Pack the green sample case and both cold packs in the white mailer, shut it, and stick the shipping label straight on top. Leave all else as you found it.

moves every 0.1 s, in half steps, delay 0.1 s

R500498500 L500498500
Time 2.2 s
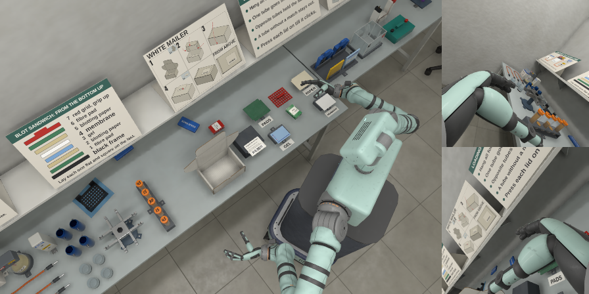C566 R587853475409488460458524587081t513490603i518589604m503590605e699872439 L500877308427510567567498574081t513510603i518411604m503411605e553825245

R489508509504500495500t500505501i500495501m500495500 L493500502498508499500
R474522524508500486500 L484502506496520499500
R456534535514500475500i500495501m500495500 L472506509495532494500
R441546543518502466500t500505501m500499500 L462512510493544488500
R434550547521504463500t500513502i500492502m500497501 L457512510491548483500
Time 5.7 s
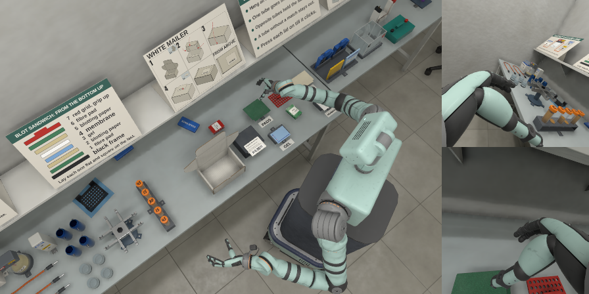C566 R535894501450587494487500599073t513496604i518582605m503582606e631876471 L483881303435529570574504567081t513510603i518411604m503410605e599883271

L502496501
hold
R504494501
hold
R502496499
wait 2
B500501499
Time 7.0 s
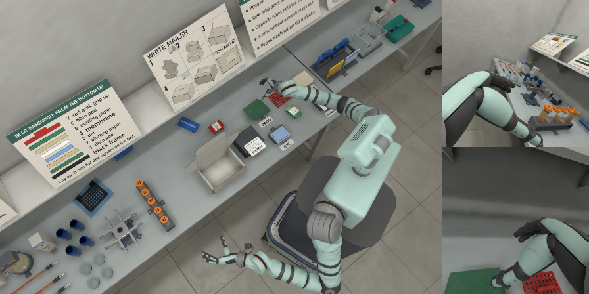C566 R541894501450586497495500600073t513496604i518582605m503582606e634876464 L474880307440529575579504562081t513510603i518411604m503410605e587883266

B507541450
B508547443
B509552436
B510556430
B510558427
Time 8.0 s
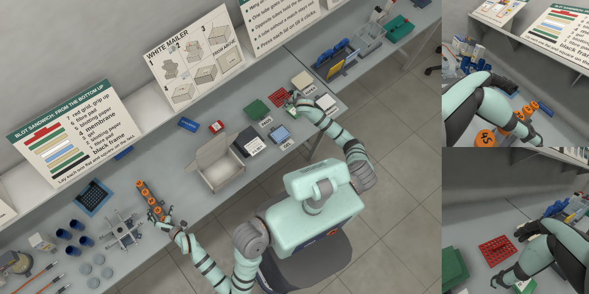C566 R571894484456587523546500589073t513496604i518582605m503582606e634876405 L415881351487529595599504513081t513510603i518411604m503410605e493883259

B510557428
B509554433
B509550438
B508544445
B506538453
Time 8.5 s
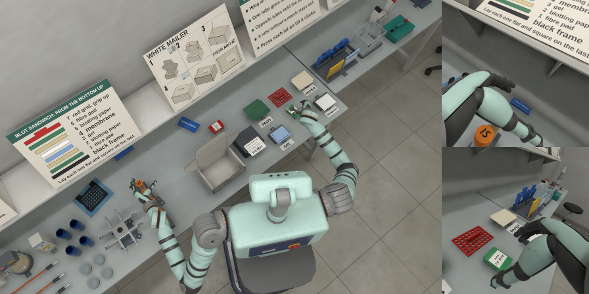C566 R582894472463587534567500574073t513496604i518582605m503582606e623876379 L397881382511529595599504488081t513510603i518411604m503410605e450883273

B504532461
B503525469
B502517479
B501509489
hold
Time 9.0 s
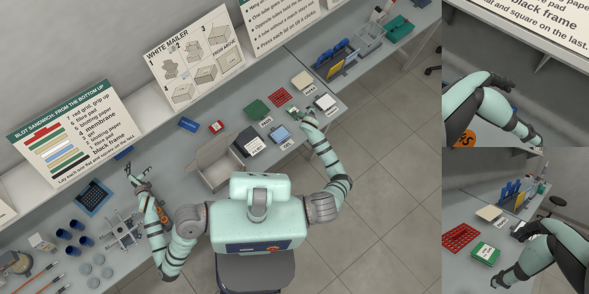C566 R586894466467587537574500567073t513496604i518582605m503582606e616876369 L392881396521529593597504477081t513510603i518411604m503410605e433883282

hold
hold
hold
hold
R495514517 L483512514491504504500
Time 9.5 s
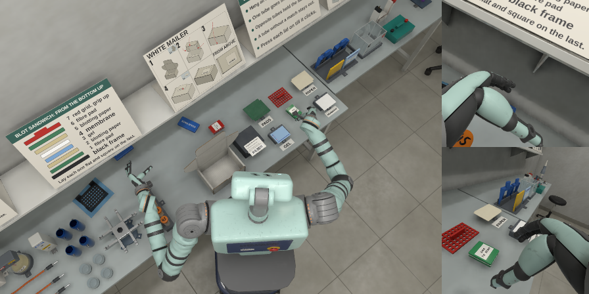C566 R586894466466587537574500567073t513496604i518582605m503582606e616876369 L393881396521529593597504477081t513510603i518411604m503410605e433883282

R494534536 L468528530481510509500
R491550552 L457540546473514513500
R490558562 L451550554466518515500
R492558562 L445552559462518516500
R492554556501498498500 L443552558461518518500
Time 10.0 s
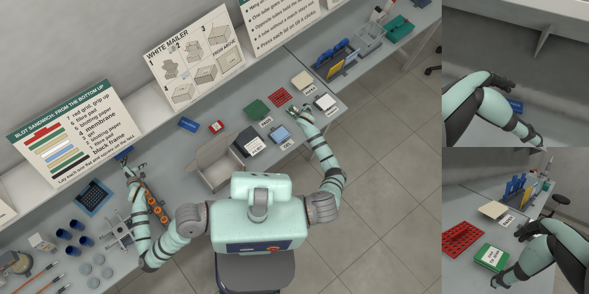C566 R584908480466587537574501567073t513496604i518582605m503582606e608874378 L381895409528555579592508462081t513510603i518411604m503410605e409872294

R493542544 L446552557463518518500
R497528530502500501500 L448550556463518518500
R500514515 L454546551466516517500
L457542546468514516500
L461536541471514512500
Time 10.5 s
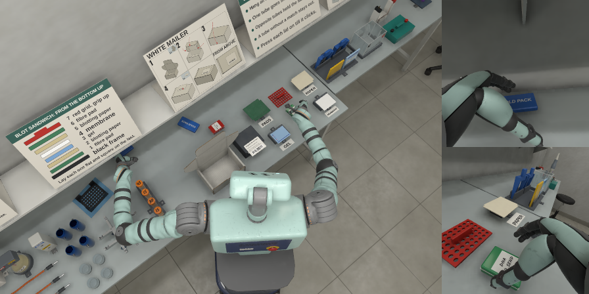C566 R582916488466587537574500568073t513496604i518582605m503582606e602871384 L367911424527581551583507445081t513510603i518411604m503410605e392857319

L464530537476512512500
L471524529480508511500
L481516522485506508500
L493506510
hold
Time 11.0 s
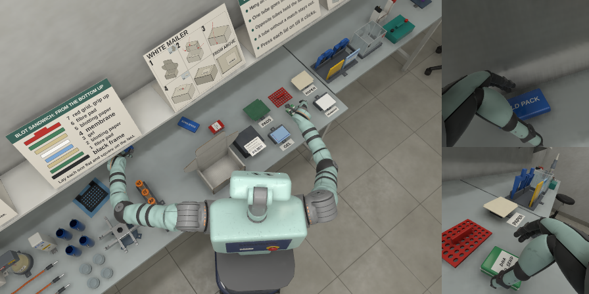C566 R583916488466587537574500567073t513496604i518582605m503582606e602871384 L360918431524590535578504438081t513510603i518411604m503410605e391853335

R503496497
hold
hold
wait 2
R502498501 L505494497
L505492497
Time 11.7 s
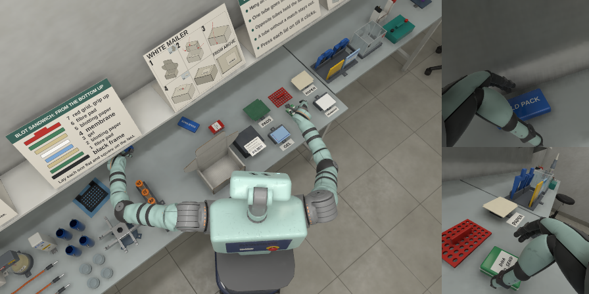C566 R583916488466587537574500567073t513496604i518582605m503582606e602871384 L360918431524590535578504438081t513510603i518411604m503410605e391853335

hold
hold
R503514497t500502500i500497500m500499500 L498504508
R505530497t500504501i500497501 L495512517500502500500
R504538501t500515501i500490501m500495500 L494520521
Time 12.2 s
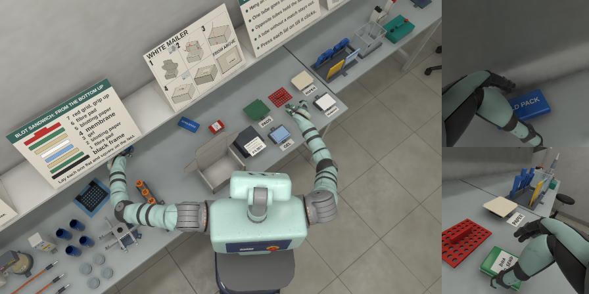C566 R583919488466587537574500567070t513498605i518580605m503582606e601871384 L360919433524590535578503437081t513510603i518411604m503410605e392855338

R499540502t500501500i500499500m500500499 L492524521
R499532502t500510500i500493500m500497500 L496526513499500502500
R500520500t500495499i500503499m500499500 L498524506
R501508498m500499500 L500520500
L502512499
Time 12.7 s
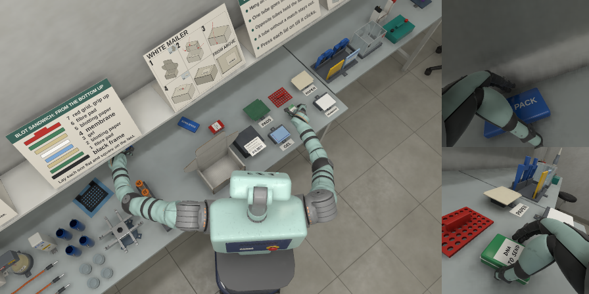C566 R583927489466587537574500567060t513505605i518576605m504578605e597871386 L358926437524591535577504437081t513510603i518411604m503410605e397860346

Ri500502500 L502506499
hold
L502496499
hold
Rt500503500i500497500m499497500 Lt500498501i500502501m500503500
Rt500505500i500494500m499495500 L504496495500504500500t500495501i500505501m500505500
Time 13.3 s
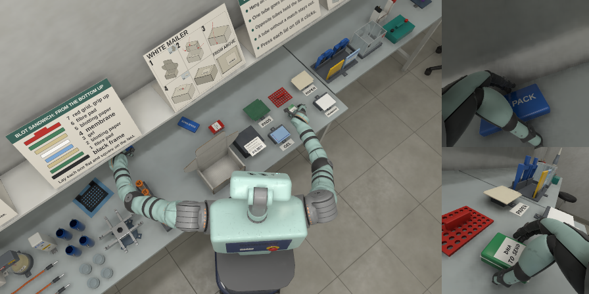C566 R583927489467587537574500567065t513501604i518579605m504579605e597871386 L358928437524591535578504437081t513510603i518411604m504411605e398860347

Rt500505500 L502496492500506500500t500496501
Rt500505500i500495500m500495500 L503496490500508500500t500494500i500505500m500506500
Rt500505500i500495500m500495500 L504496487500510500500t500494500i500505500m500505500
Rt500504500i500495500m500495500 L504496487500510500500i500505500m499506500
Rt500504500i500495500m500495500 L504496487502510501500t500495500i500499500m499506500
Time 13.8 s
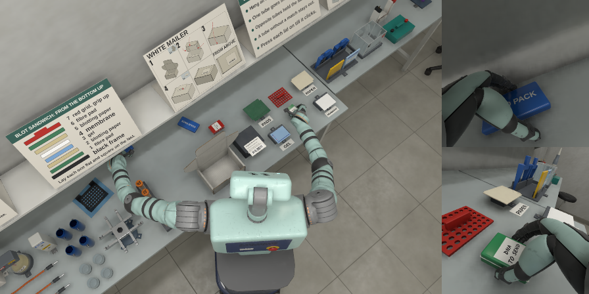C566 R583927489467587537574500567051t513508604i518570605m504573605e597871386 L358928434526591533573504432071t513502604i518419605m504417605e398861345

Rt500504500i500495500m500495500 L504496487502512501500t500494500m499506500
Rt500499500i500501500 L504496487502512501500t500494500m500505500
Ri500501500m500495500 L503496488500508500500t500494500m500506500
Rt500504500i500497500m499500500 L502496492499506502500t500495500m500505500
Rt501512499i500492499m500498500 L502496494t499495500m500505500
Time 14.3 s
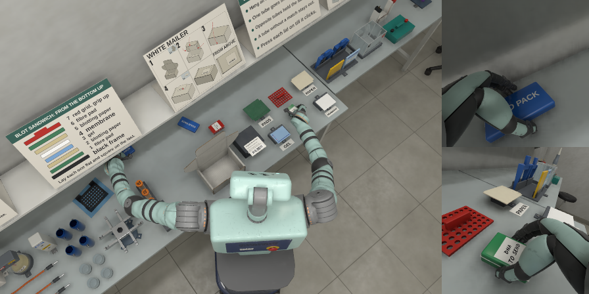C566 R583927489467587537574500567049t513507604i518569605m504568605e597871386 L358928431528591531566505425060t513494604i518418605m504425605e398862343

Rt501519498i500488499m500497500 Lt499495500m500505500
Rt501519497m500495499 Lt499497500i500503500m500501500
Rt501519497i499487498m500494499 Lt500490499i500507501m500503500
Rt501519497 Lt501484498i500511501m500506499
Lt501483498i500510501
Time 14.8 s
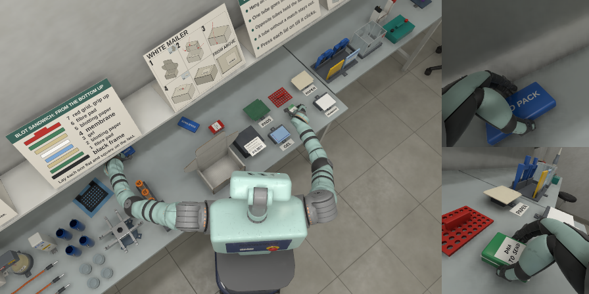C566 R583927489467587537574500567045t513510604i518567605m504568605e596871386 L358928431528591531565506424053t513490604i518422606m504426605e398862342

R501496498 L502494499t500483498i500509500m500510499
R503482497 L502484499m500511499
R502468494500498500500e520496495 L501468496
R492456485500492500500 L499456483500502500500
R476448474501486502500 L499450468500504500500e472464461
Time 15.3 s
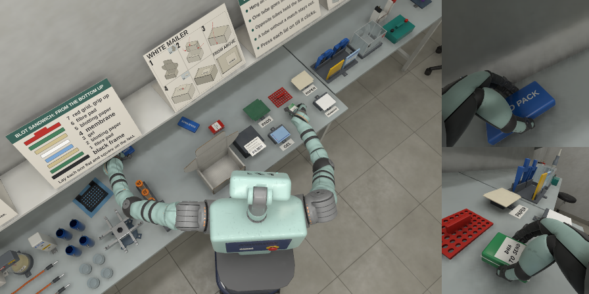C566 R582922488466587536572500569045t512510604i517567605m504568605e601871384 L358923430528591531565506424051t513490605i518426606m503426605e395859338

R454446459501476502500 L499454446500508500500e471460442
R434450447501464502500 L498460422499512502500
R424456438501456502500 L496464407499514502500
R422460433501454502500 L498466401498516501500
R421462427499454502500e532496484 L496468399498516501500
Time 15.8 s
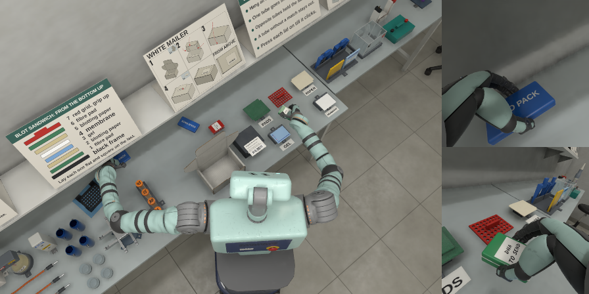C566 R566910475456586526549499587045t512510604i517567605m504568605e610874376 L357914411530591528557506418051t513490605i518426606m503426605e388848317

R423466423499452502500e533490489 L496468399498516501500
R425470422501452502500e528490489 L496468399499516502500
R426470418501452502500 L497468403499516502500
R427474416499452502500 L497472418498512501500
R427478414499452502500 L498480437498510501500
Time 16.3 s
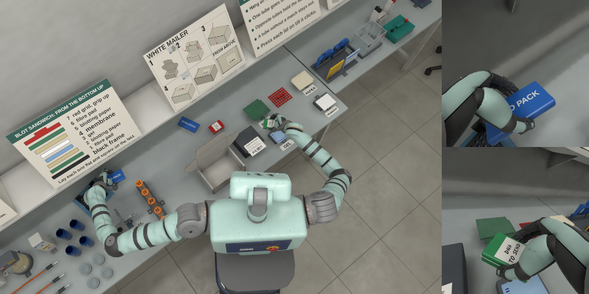C566 R541901450448586503502498600045t512510604i517567605m504568605e617872374 L355905383531593521544505410051t513490605i518426606m503427605e391842297

R429482415500452500500 L498488464
R427486414500454500500
R425488415500456500500
R422492417499456502500
R420496418499458502500
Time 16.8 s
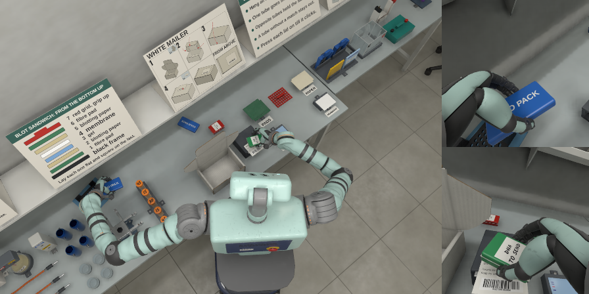C566 R523898429452586484464498593045t512510604i517567605m504568605e615872376 L355904378532593519542505409051t513490605i518426606m503427605e391842294

R417498421500460500500
R412500424501460498500
R408504429499462498500
R406508437498466499500
R406510445498470499500
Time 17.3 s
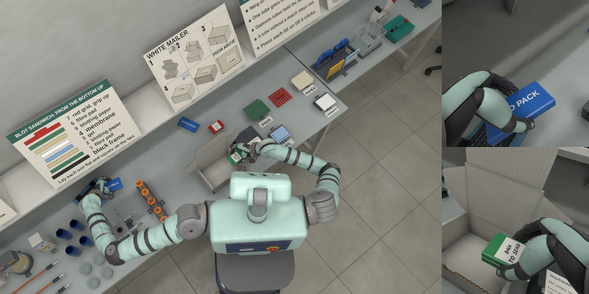C566 R498900408462587467433499574045t512510604i517567605m504568605e598873383 L355904378532593519542505409051t513490605i518426606m503427605e391842294

R419508457499476498500 Lt501482497i499507500
R440506470501482498500
R469502485500490500500 L503494497
R493498496
hold
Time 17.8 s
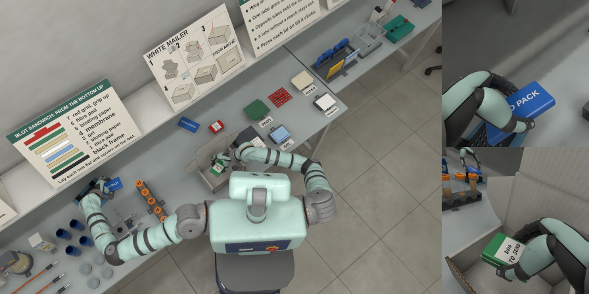C566 R481902399470587460421501561045t512510604i517567605m504568605e585873387 L354905378532593520542505409051t513489604i517425606m503426605e391842293

hold
R498508493501498504500
R495522490500498506500
R496538493499498504500
R500550494499498502500
